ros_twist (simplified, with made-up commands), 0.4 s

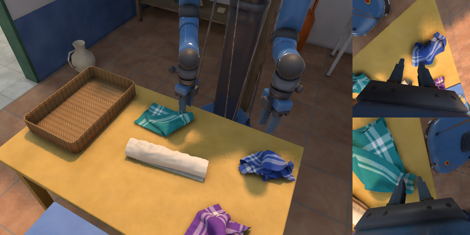R 430 -44 48, 3 0 -100, -99 14 -3, 32. L 470 284 142, 18 0 -98, 70 71 12, 37. Base. Camera 1155 291 810, -61 -32 -72, -48 88 2

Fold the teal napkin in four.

right_twist: {linear: {x: -0.002, y: 0.005, z: -0.066}, angular: {x: -0.02, y: -0.01, z: 0.33}}
right_gripper: {position: 0.029}
left_twist: {linear: {x: 0.000, y: 0.000, z: 0.000}, angular: {x: 0.00, y: 0.00, z: 0.00}}
left_gripper: {position: 0.037}
cmd_vel: {linear: {x: 0.000, y: 0.000}, angular: {z: 0.000}}
